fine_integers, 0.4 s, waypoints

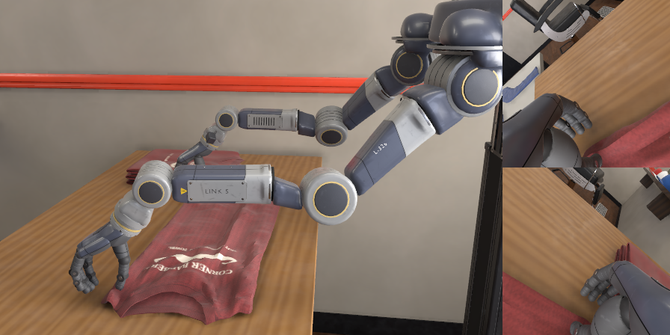R 697 -307 833, 0 0 -100, 100 -4 0, 38, tips 15 21 124, 21 73 125, 4 74 125, -13 74 122, -28 76 109. L 719 291 833, 0 0 -100, -100 4 0, 37, tips 15 -21 124, 21 -73 125, 4 -73 126, -12 -74 122, -28 -76 109. Base. Camera 339 1116 1309, 12 -95 -28, -99 -12 0
69710,-30704,83311,22599,21810,73,3751,1517,2078,12418,2077,7304,12501,380,7354,12541,-1264,7388,12158,-2750,7560,10933,71935,29113,83255,21804,-22593,2,3717,1502,-2091,12433,2110,-7296,12513,400,-7319,12558,-1247,-7364,12183,-2778,-7561,10934,0,0,0

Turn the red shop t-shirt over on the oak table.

69686,-30308,87604,22830,21651,-48,4706,1523,1539,12416,2074,7730,12497,383,7807,12536,-1260,7838,12152,-2754,7980,10925,72025,29154,87688,21611,-22770,56,4663,1508,-1632,12432,2107,-7724,12508,403,-7748,12554,-1244,-7869,12177,-2771,-8004,10925,-15,12,-1
